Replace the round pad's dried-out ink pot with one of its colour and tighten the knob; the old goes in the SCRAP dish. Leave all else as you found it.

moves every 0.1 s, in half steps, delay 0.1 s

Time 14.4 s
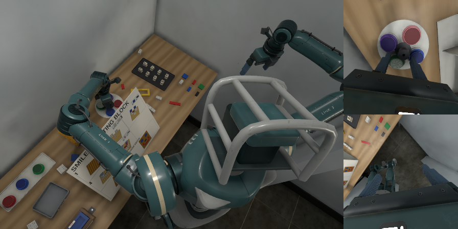C563 R616671392500600500593500537110e674622345 L452755386500600500543500410052e448664321

L479518494500520500500
L492522499500516500500
L498522500500510500481
L500516500
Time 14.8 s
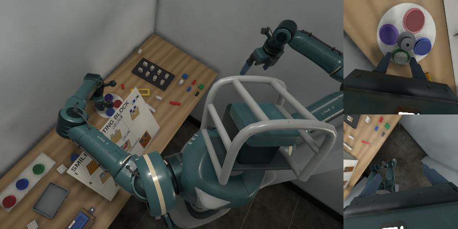C563 R616671392500600500593500537110e674622345 L447758385500600500530500405052e447666319

hold
hold
hold
hold
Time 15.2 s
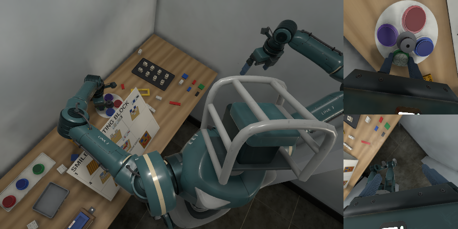C563 R616671392500600500593500537110e674622345 L447760385500600500529500404039e447668320

L500500500502502500493
L500500500502502500504
L500500500500500500500
hold
hold
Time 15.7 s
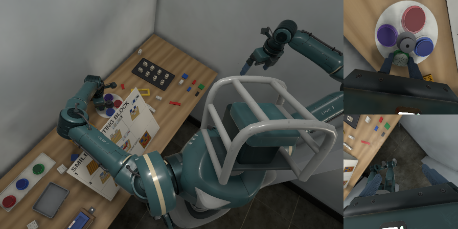C563 R616671392500600500593500537110e674622345 L447760385500600500528500404039e447668320

L500498500499500508490
L500496500497500516500
L500496500494500521500e512494516
L500496500494500523500
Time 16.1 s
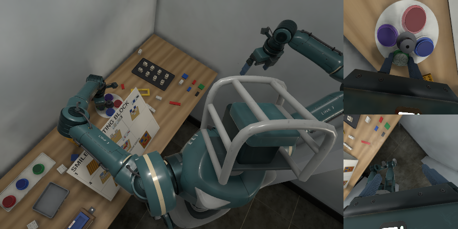C563 R616671392500600500593500537110e674622345 L447760385495600499528501404039e448666321

L500496500494500523500e512502514
L498496500496500524500
L498496498494500521500e512504514
L498496500495500519500
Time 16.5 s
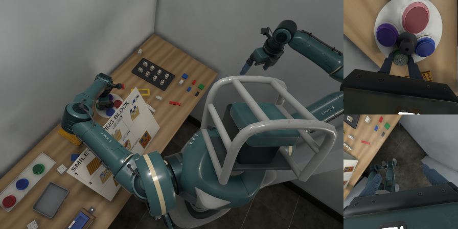C563 R616672392500600500593500537110e674622345 L446759385479598496528502404039e450666324

L496496499
L494496499499500504500
L494490499
L496484499
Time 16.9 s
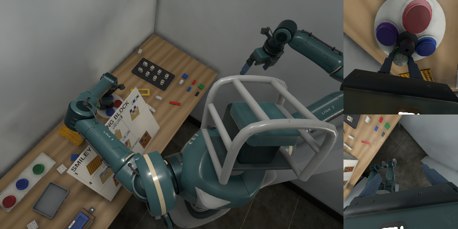C563 R616671392500600500593500537110e674621345 L446758385470595493528502404039e452666325

L496470499
L496460499
L496454497500496500500
L497450495502492498500
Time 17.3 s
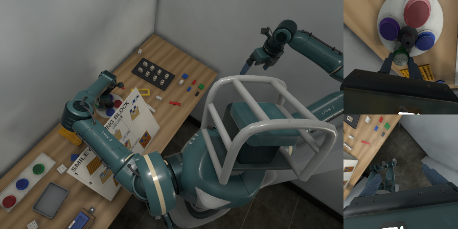C563 R616671392500600500593500537110e674622345 L445753384470595494528502404039e450663324

L492438485505484497500
L487428467507478495500
L473434441509474493500
L461448417509474493500
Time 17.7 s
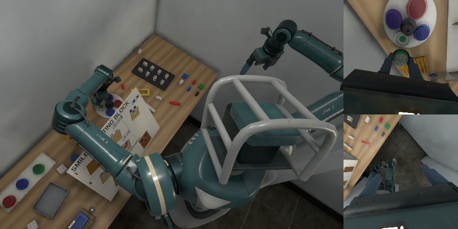C563 R616671392500600500593500537110e674622345 L443740381472596494538505408039e446655318

L453464401507476493500
L452472399505476493500e455504381
L450476399505474495500
L450476399505474495500
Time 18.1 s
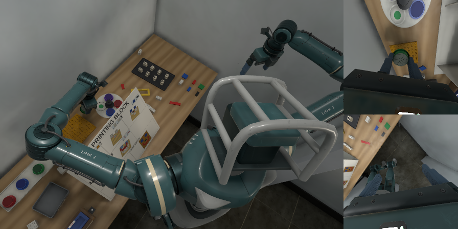C563 R616671392500600500593500537110e674622345 L434731362478597496554508416039e435652295

L450476397505474495500
L452478399505474493500
L452480399505476493500
L452486397505476495500
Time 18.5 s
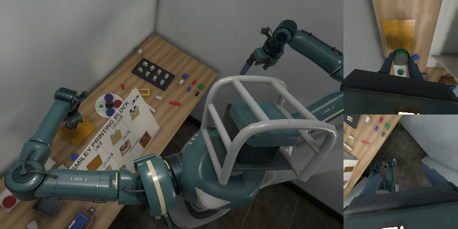C563 R616671392500600500593500537110e674622345 L424726341483599496569509428038e432655270

L453494393505474495500
L457504394505474495500
L459516392503474494500
L463524393503474494500
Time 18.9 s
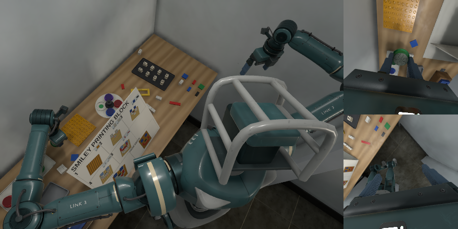C563 R616671392500600500593500537110e674622345 L414725319488599498581509442038e436664247

L467534393503474494500e545544422
L472538396503474492500e548544429
L485542396503476492500e551538435
L497540394501476494500e557532434
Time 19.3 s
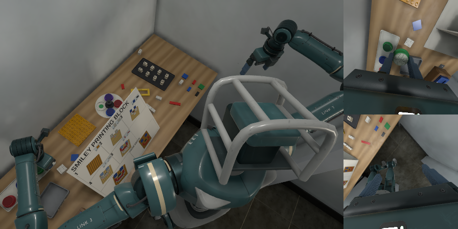C563 R616671392500600500593500537110e674622345 L408731297493600499591506459038e445673230

L514536399501474494500e563528435
L529530411501474494500e562524443
L531522434501480494500e552516456
L526514456501486496500e537510472
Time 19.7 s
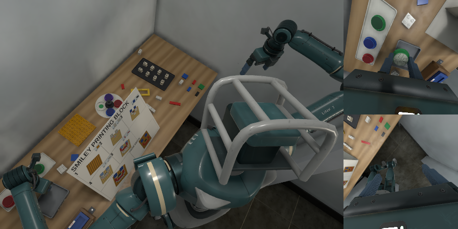C563 R616671392500600500593500537110e674621345 L410739276498600500597502476038e457679217

L514508478
hold
L500500500
hold
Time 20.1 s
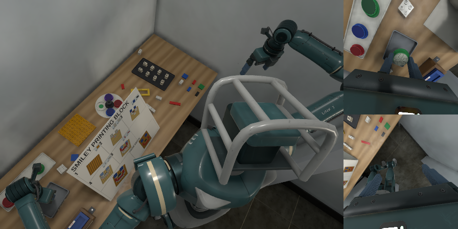C563 R616671392500600500593500537110e674621345 L413741270500600500598500482038e462680213

L500502500
L499514496
L495530493
L491548490
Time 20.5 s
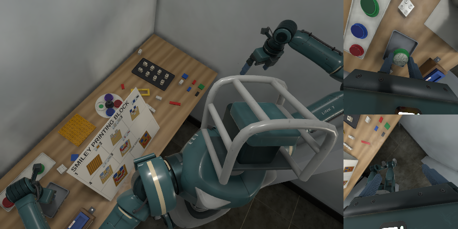C563 R616671392500600500593500537110e674621345 L413743269500600500598500482038e462680213

L491556492e495510507
L493558493500500500500e494514509
L497554495e494512509
L498546498e495508507
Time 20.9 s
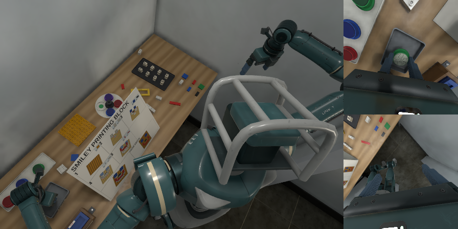C563 R616671392500600500593500537110e674622345 L412754268500600500598500482038e462682214

L500534500500500500510e495508507
L500520500
hold
hold
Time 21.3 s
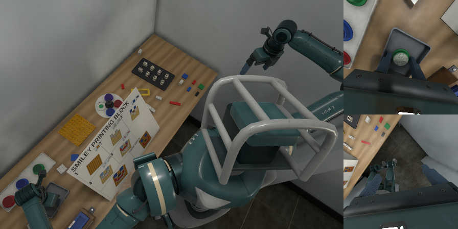C563 R616671392500600500593500537110e674621345 L411761268500600500598500482048e461683216

hold
hold
L502482500500508500500
L500462500500516500507
L500436500500530500500
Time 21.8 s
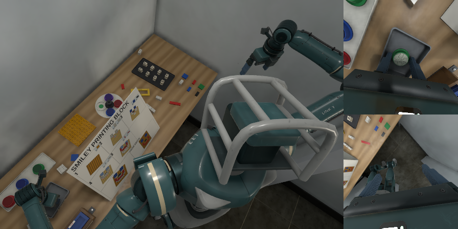C563 R616671392500600500593500537110e674621345 L412760268500600500598500480048e461683215

L498420502500540500500e504480490
L491412515500544500500e494486501
L481418531500546500500e475484516
L466446557500546500500e449480540
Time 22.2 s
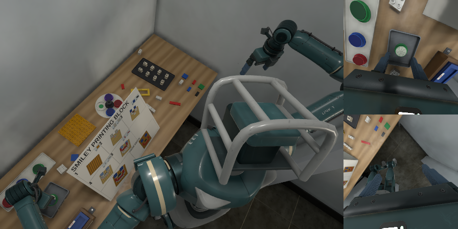C563 R617671392500600500593500537110e674621345 L411744269500600500590500456055e461679214

L453480575500546500500e433478560
L447504587500546500500e427474575
L447518587500546500500e430466582
L451526579500544500500
